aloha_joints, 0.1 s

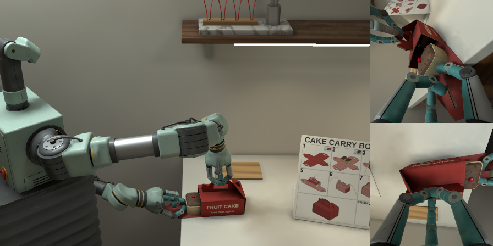R joints 103 41 -121 85 -106 74 95, 590 -300 118, 15 -3 -99, -29 95 -7, 0, tips 0 -7 146, 6 0 145, -8 5 147. L joints 27 -7 -77 87 -20 -72 143, 479 -225 32, 87 -39 -29, -49 -67 -57, 25, tips 0 19 141, -17 10 108, -19 -11 147. Torso joints 437. Base. Camera -366 -1282 1102, 55 68 -48, 78 -63 0
[0.475, -0.127, -1.352, 1.514, -0.346, -1.265, 2.500, 0.17, 0.000, 0.019, 0.141, -0.017, 0.010, 0.108, -0.019, -0.011, 0.147, 1.794, 0.707, -2.119, 1.491, -1.856, 1.293, 1.659, 0.00, 0.000, -0.007, 0.146, 0.006, 0.000, 0.145, -0.008, 0.005, 0.147, 0.437, 0.000, 0.000, 0.000]

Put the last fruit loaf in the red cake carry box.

[0.475, -0.146, -1.343, 1.483, -0.355, -1.255, 2.507, 0.18, 0.000, 0.019, 0.141, -0.017, 0.010, 0.108, -0.019, -0.011, 0.147, 1.811, 0.715, -2.130, 1.549, -1.906, 1.284, 1.728, 0.08, 0.000, 0.009, 0.137, -0.013, -0.008, 0.131, 0.014, -0.009, 0.130, 0.437, 0.000, 0.000, 0.000]
